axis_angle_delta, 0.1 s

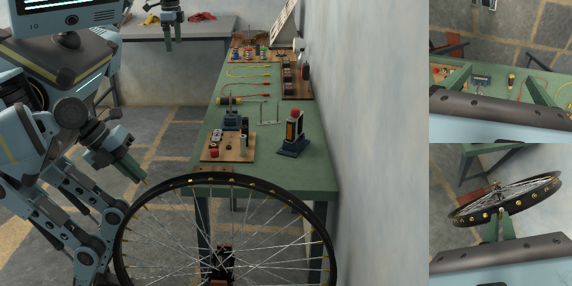R 478 -390 966, 58 12 -81, 82 -8 57, 10. L 380 287 1100, 0 0 -100, 0 100 0, 110. Base. Camera 827 -1119 1462, -19 86 -47, 98 19 -5

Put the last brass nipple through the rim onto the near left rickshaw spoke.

right position: 0.6 -0.7 -1.1; rotation: 0.41 -0.57 0.72 4.1; gripper: 0.0
left position: 0.0 0.0 0.0
base: 0.0 0.0 0.0
